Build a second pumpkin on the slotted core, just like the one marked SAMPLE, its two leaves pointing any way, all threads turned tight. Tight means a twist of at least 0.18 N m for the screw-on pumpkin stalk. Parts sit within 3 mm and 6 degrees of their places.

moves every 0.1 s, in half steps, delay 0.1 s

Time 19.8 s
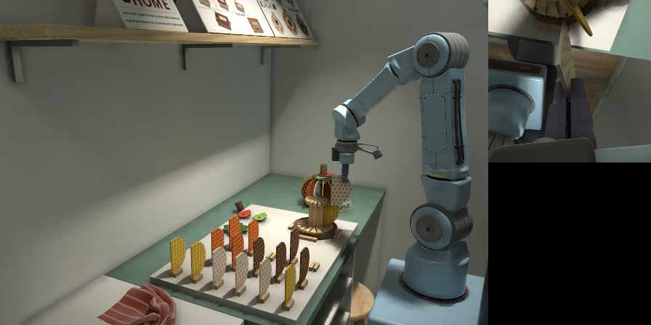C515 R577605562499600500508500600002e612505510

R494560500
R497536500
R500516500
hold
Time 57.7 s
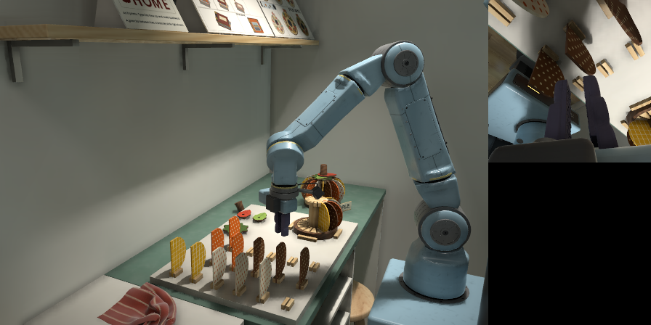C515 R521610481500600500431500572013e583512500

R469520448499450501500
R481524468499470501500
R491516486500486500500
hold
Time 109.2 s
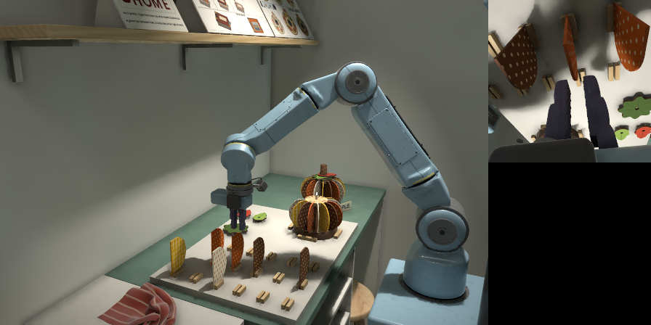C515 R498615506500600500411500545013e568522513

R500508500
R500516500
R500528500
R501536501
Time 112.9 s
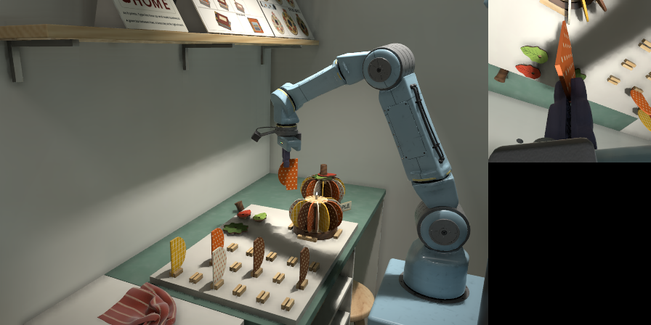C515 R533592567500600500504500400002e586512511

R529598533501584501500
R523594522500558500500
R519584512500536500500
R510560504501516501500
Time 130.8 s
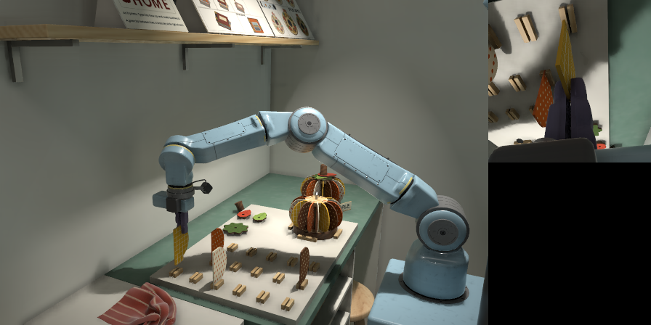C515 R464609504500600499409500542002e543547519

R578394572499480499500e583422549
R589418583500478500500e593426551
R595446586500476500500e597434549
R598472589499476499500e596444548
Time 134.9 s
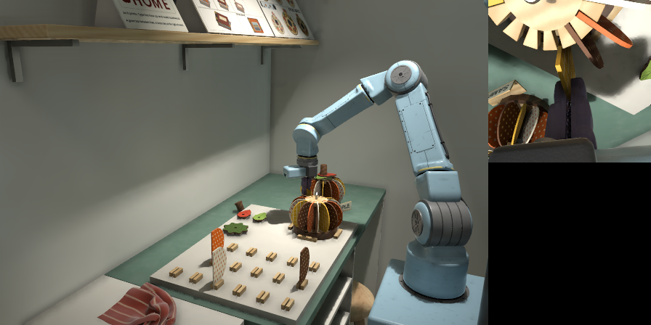C515 R551616582499600499405499468002e615523555

R504500490
R504500490
R504500490
R503500491
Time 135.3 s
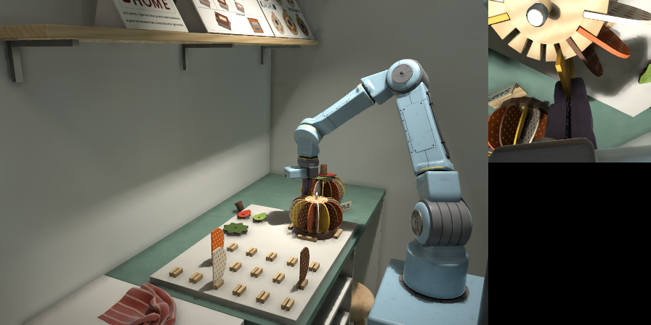C515 R551616579499600500405499468002e616522553

R501502493
R501504496
R501508499
R500510500
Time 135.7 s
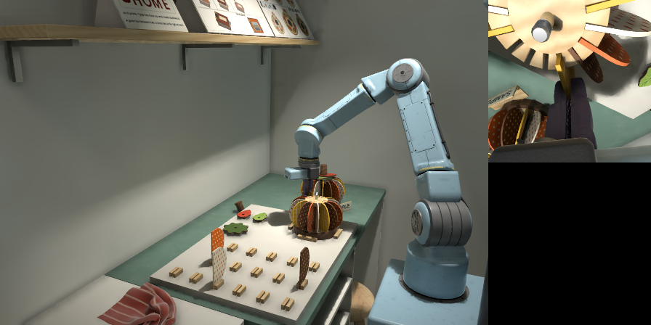C515 R552617578499600500405499468002e616522553

R500512500
R500510500
R500510500
R500508500500500500510
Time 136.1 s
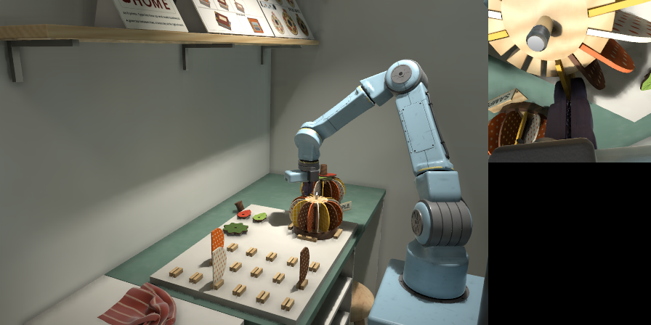C515 R552620578499600500405499468002e615523555

R500504500500500500503
hold
hold
hold
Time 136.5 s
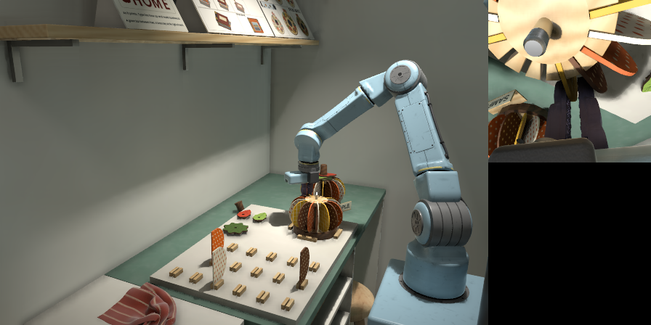C515 R552620578499600500405499468008e615523555

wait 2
R501498501
R503496503
R504484501
R500470500
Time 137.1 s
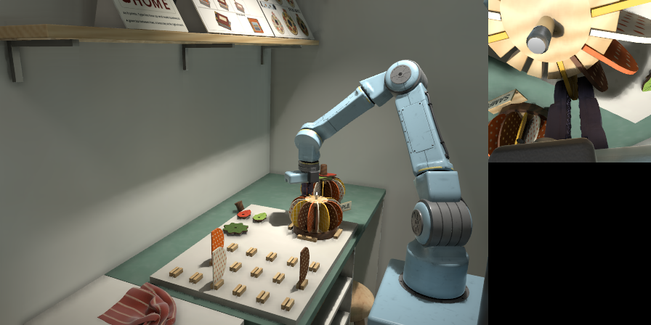C515 R552619579499600499405499468008e616522554

R499462499
R497462497e510490487
R491476486499504499500e501494490
R478492471500508500500
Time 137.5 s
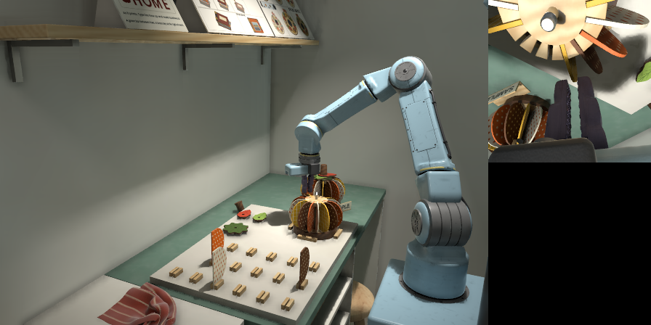C515 R552611578499600500405499468008e617520551

R459500447500514500500
R449500426500520500500
R436500411500524500500
R427500400500526500505
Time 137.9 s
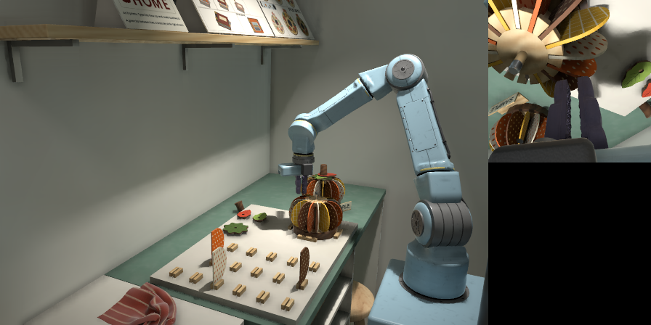C515 R543611565499600499402499480008e609518546

R424500394500526500500
R424500391500526500500
R423500393500524500500
R423500395500524500500
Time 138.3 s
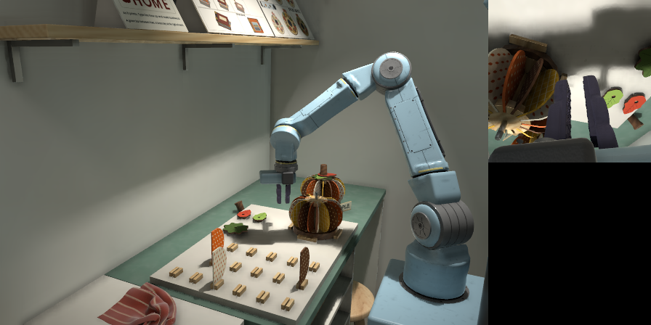C515 R527611542500600499400500499013e594518539

R424500394500526500500e429514473
R424500394500526500500e427518472
R424500394500526500500e424520463
R423500393501526501500e423524456
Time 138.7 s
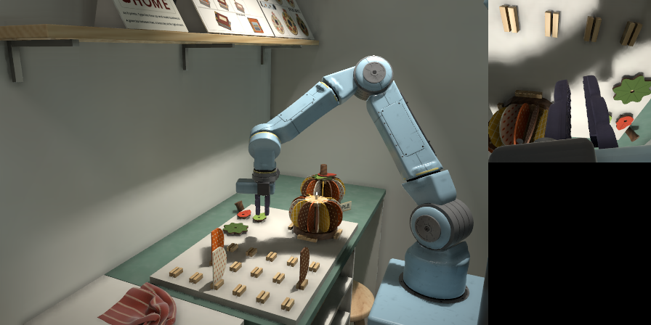C515 R510611518500600499402500519013e578521531

R424500394501526501500e424528455
R427500397500526500500
R435502409500522500500
R446506426500518500500
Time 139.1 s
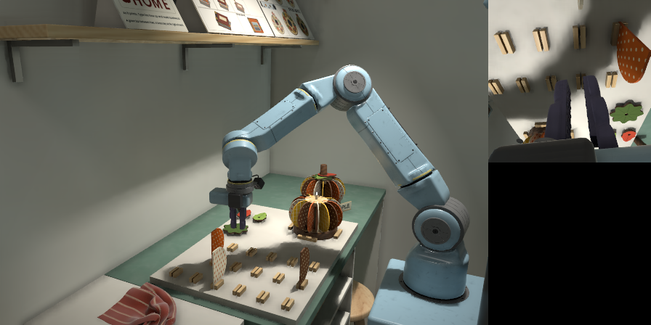C515 R495611495500600499407501537013e562528521

R465514450500514500500
R480518469501508501500
R491512486
R496504496499502501500
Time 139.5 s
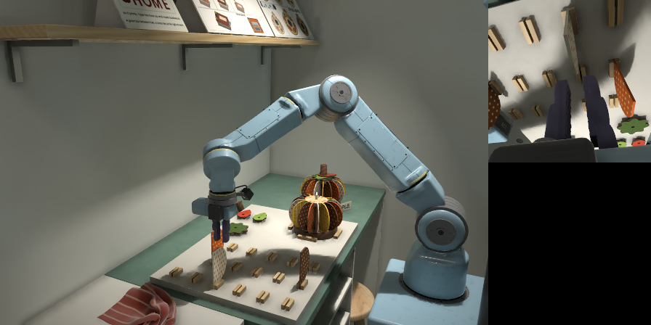C515 R488614485501600500411501545013e556532516

hold
R499500501500500500500
hold
hold
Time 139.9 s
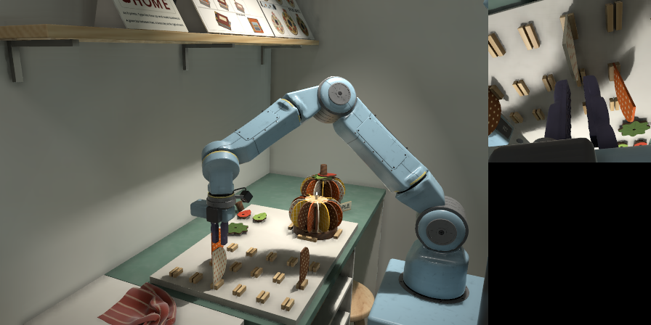C515 R487614485500600499411501546013e556532516

R501508501
R503516500
R500528500
R499534499
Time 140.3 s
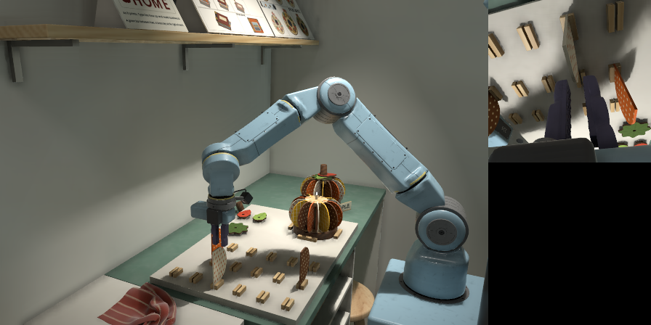C515 R488617485500600499411501546013e555533516

R497528500500498500500
R497516503500498500487
R497506503
hold
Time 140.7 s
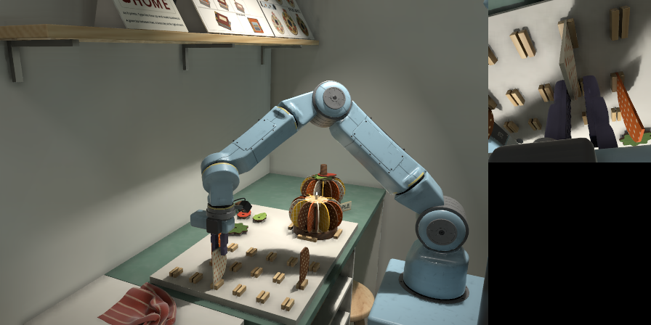C515 R487622485500600499411501545006e553535517

hold
R500498500
R501484501
R506466508
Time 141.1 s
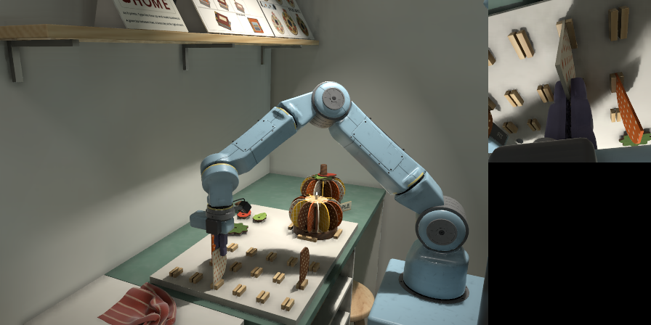C515 R487621485500600499411501545002e553534517

R517436522500498500500
R529408542500496500500
R546388564500492500500
R561384584499490499500e600440526
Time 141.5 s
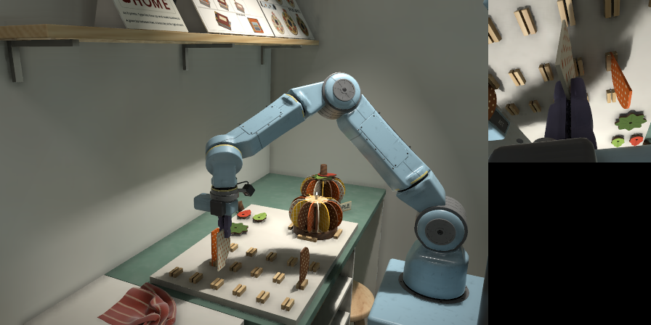C515 R491606492500600499410500543002e566524519

R571396596499488499500e604446525
R574418602499488499500e601454517
R577450602499488499500e591462510
R578476606500488500500e581470508
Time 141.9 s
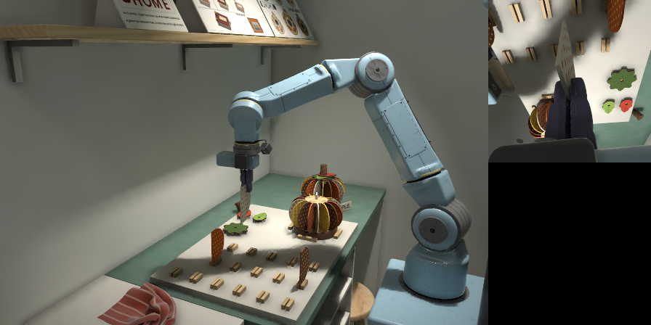C515 R507585513500600499406500535002e588514523

R576492606501488499500
R576498606500488500500
R577500602500488500500
R578500603500488500500
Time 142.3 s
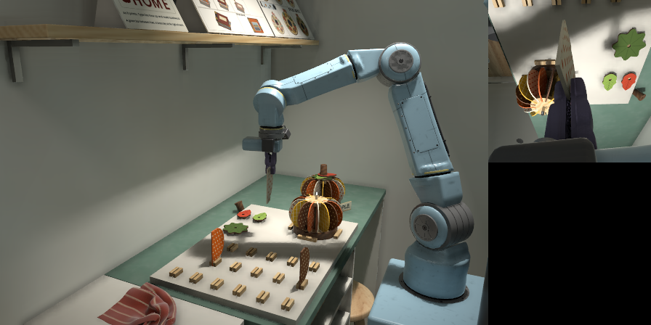C515 R523584536499600499403500526002e602510524

R574500602499488499500
R574500605499488499500
R575500603500488500500
R577500602501488499500
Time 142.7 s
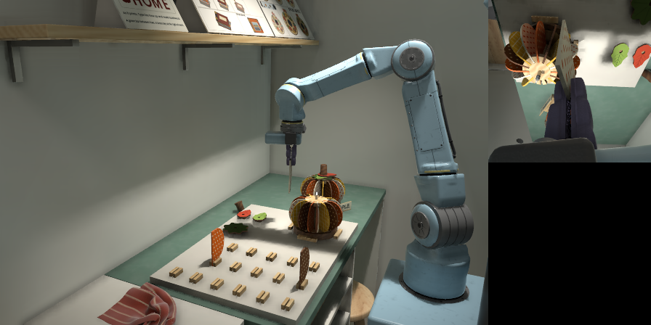C515 R539584559500600499401500517002e610509526

R571500596501488499500e530506529
R565502591500490500500
R554506571500492500500
R538514550500494500500
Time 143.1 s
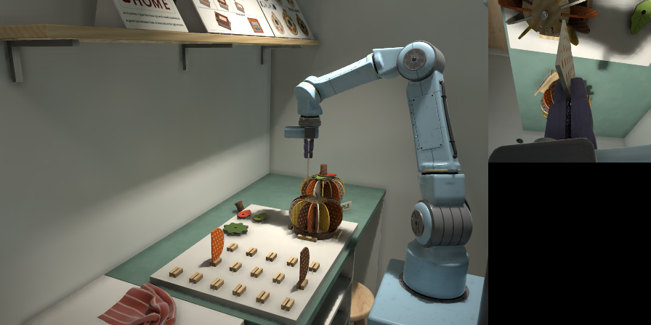C515 R554584580500600499400500509002e616510532

R522536529500496500500
R510558513
R501584501
R500598494
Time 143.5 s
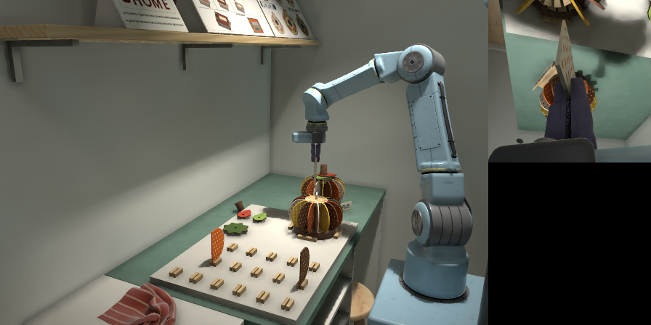C515 R558594585500600499400500507002e616513538

R498596490
R500584492
R498558493501498501500
R500534494
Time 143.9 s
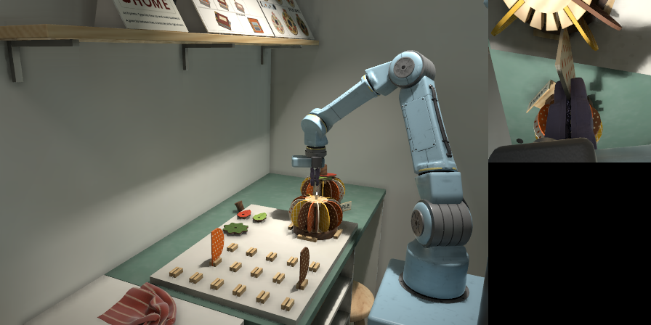C515 R558613584500600499400500507002e614517546

R500516497
hold
hold
hold
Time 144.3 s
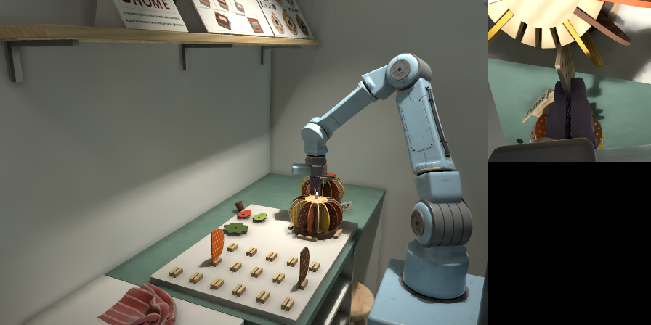C515 R558616583499600499400499506002e613518547

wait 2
R500500497
R498500493
R498500490
R498500490
R498502487
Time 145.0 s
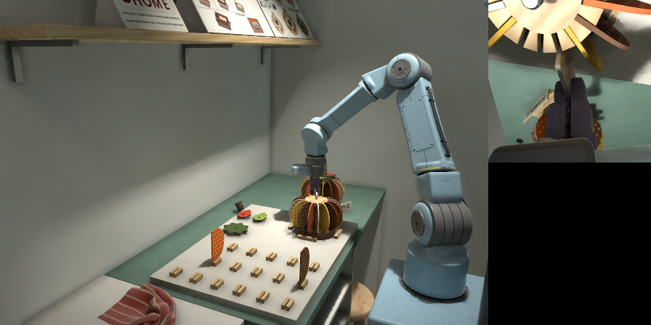C515 R558616582499600500400499506002e613517546

R498502484
R500500503500500500500
hold
hold
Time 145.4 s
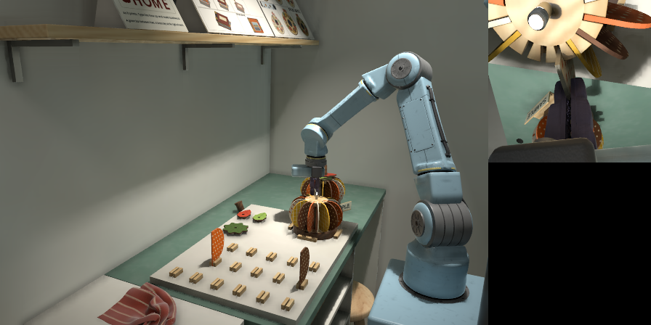C515 R558616582499600500400499506002e613517546

hold
hold
hold
hold
R500504497
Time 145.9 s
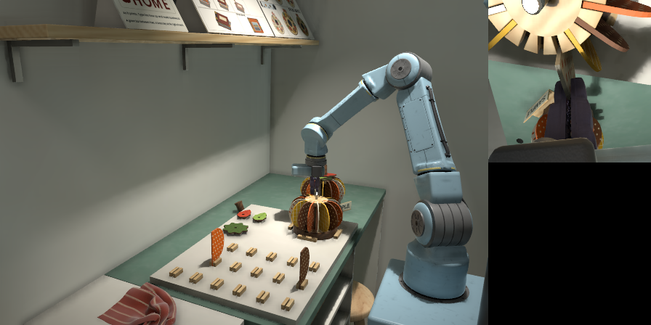C515 R558616582499600500400499506002e613517545

R500508494
R500506492
R500502492
R500502492
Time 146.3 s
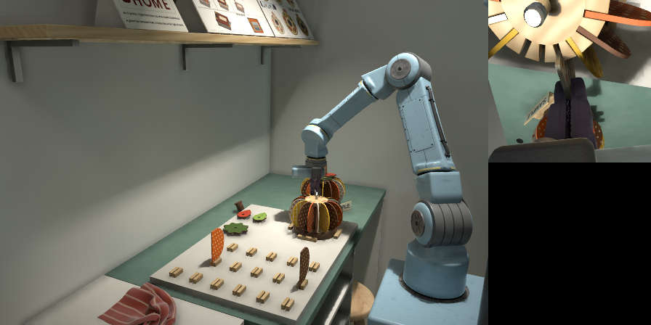C515 R558617580499600500400499506002e613517545

R500504494
R500508497
R500514497
R500500500500500500500
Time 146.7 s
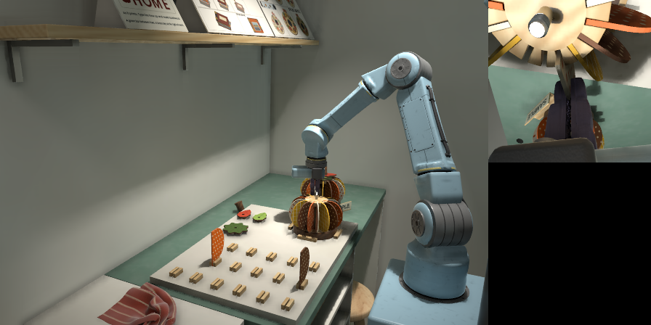C515 R558617580499600501400499506002e613517545

R500500497
hold
R500500500
hold
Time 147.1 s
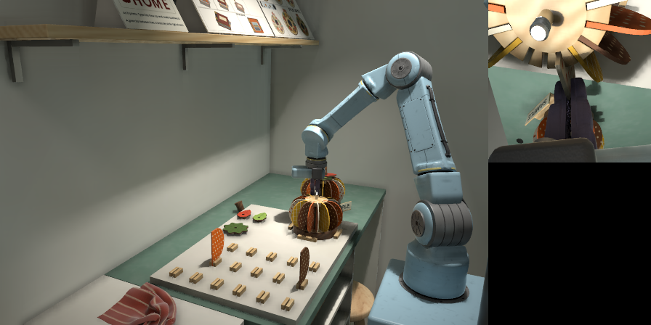C515 R558617580499600501400499506002e613517544

hold
R501498499
R501496499
hold
hold
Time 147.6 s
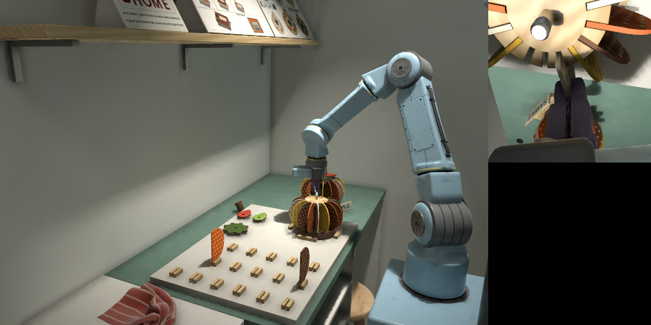C515 R558617579499600501400499506002e613516544

hold
R500500500497500500500
R500502500494500500500
hold
R500504500
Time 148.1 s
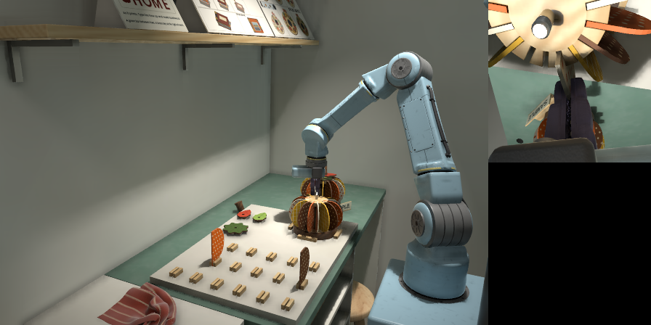C515 R558617579499600498400499506002e613517545

R500506500
R500508500
R500508500
R499510501
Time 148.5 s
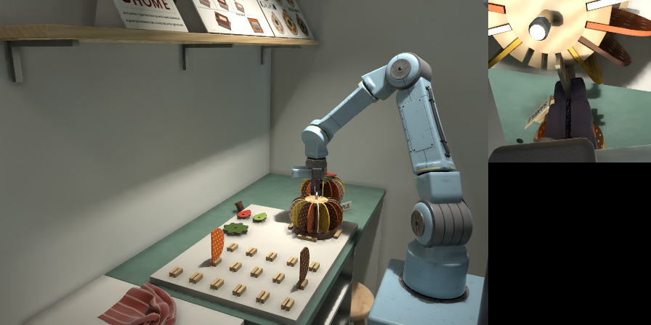C515 R558618579499600498400499506002e613517546

R500510503
R501510501
R501508501500500500510
R499504501500500500503
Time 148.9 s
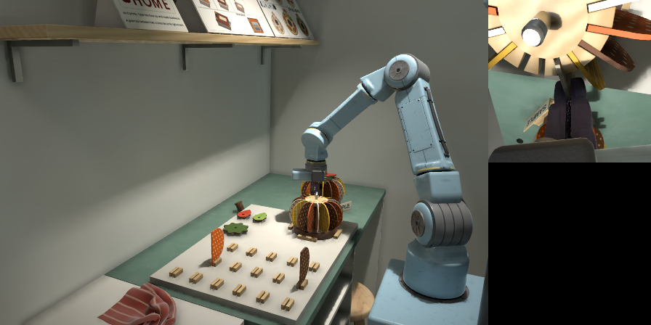C515 R558620580499600498400499506002e612518547

hold
R500500500
hold
hold
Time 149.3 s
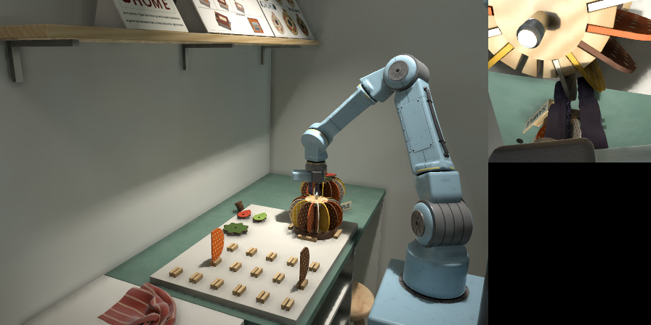C515 R558621580499600498400499506008e612518548

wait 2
R503500500
R504496499
R503484500
R500468500
R499452499
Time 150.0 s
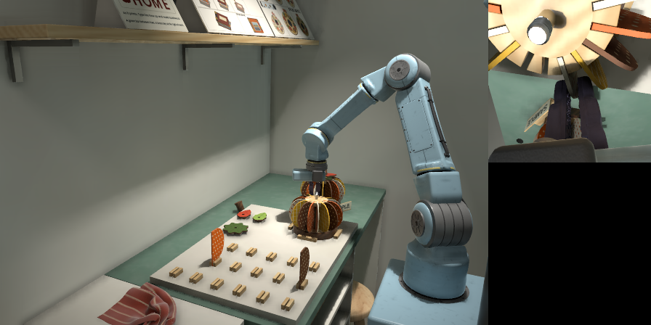C515 R558618580499600498400499506008e613517545

R496442496
R486458486500502500500
R470478474500506500505
R447494454501510499500
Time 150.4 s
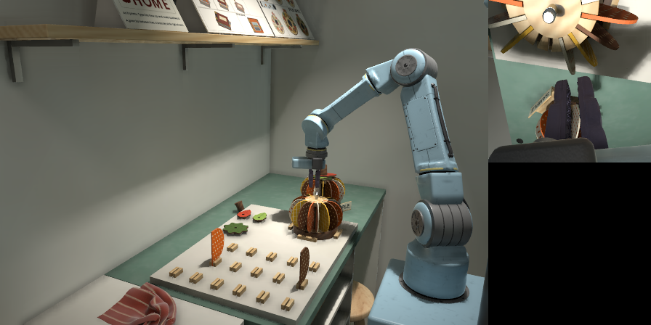C515 R556608578499600498400499508008e613514539

R428500439501512499500
R415500427500512500500
R407500418500514500500
R404500416501514499500
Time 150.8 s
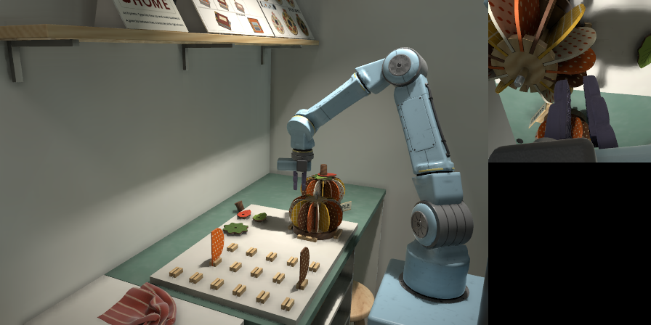C515 R540608563499600498401499516013e603514537

R401502416501516499500
R402502417501516501500
R404500416501514501500
R402500414501514501500
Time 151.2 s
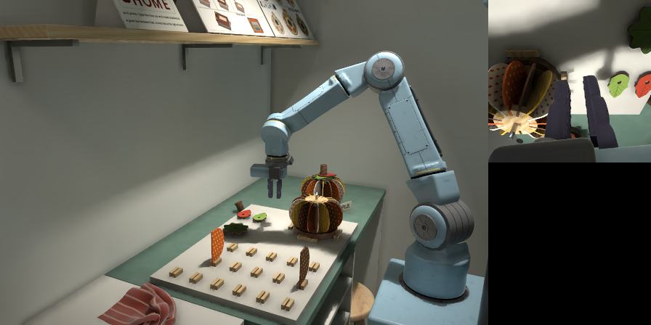C515 R519608545500600499404500528013e588518534

R402500417500514500500
R404500418500514500500
R407504418501514501500
R418516427501514501500
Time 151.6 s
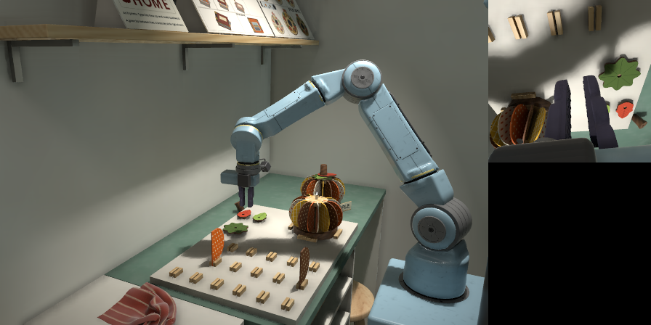C515 R498608526500600499408500538013e570525529

R432526440501512501500
R451530458500508500500e450534491
R473528476500504500500
R489518492
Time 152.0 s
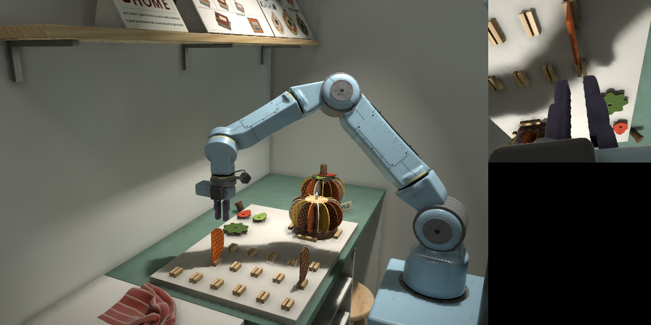C515 R485613514500600500411500545013e559532526

R496504496
hold
hold
R501508501
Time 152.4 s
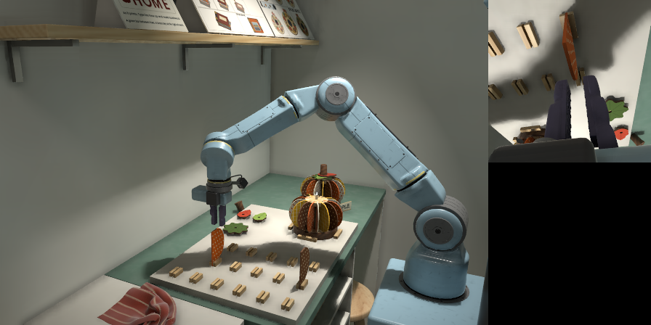C515 R484615514500600500411500546013e559532526

R500516500
R500528500
R500534500
R499526501
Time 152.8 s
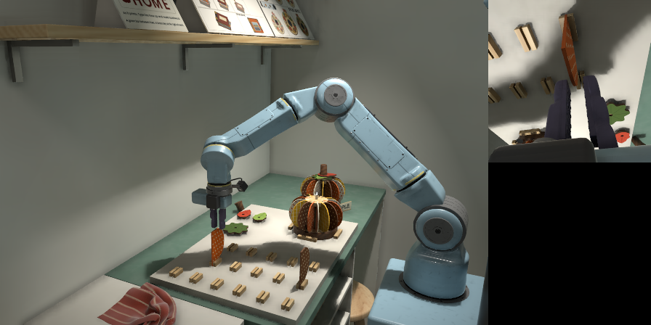C515 R484619514500600500411500546013e557534526

R496514501501500501487
R496506501
hold
hold
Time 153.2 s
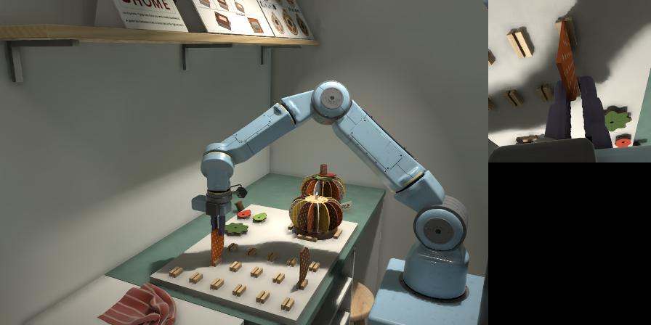C515 R484622514499600500411499546003e556535526

hold
hold
R500496500
R501484501
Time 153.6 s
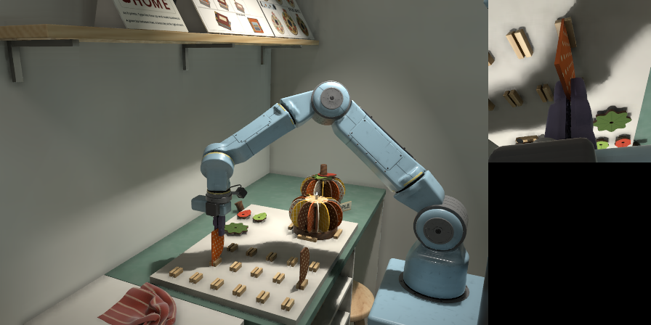C515 R484622514500600500411499546002e556535526

R507466504
R522436518
R540408533499500499500
R562388551
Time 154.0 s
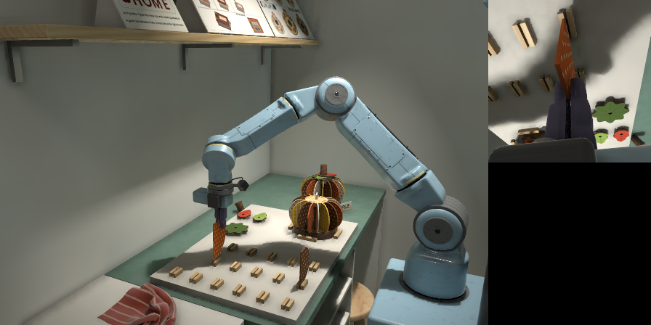C515 R487612517499600501411499545002e564528526

R578384564
R592394575
R601418580
R599450582
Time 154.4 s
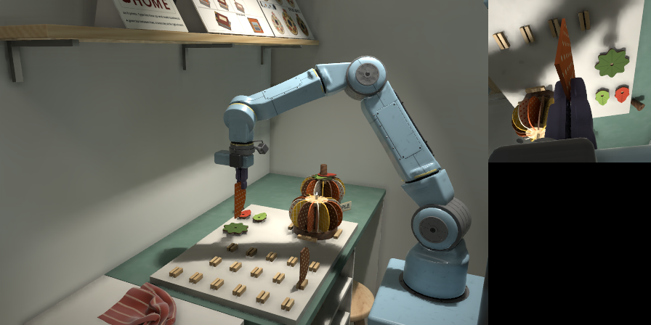C515 R504589531499600500411499545002e586515525

R599476582499498499500
R599494582
R599498582
R598498580500500500500
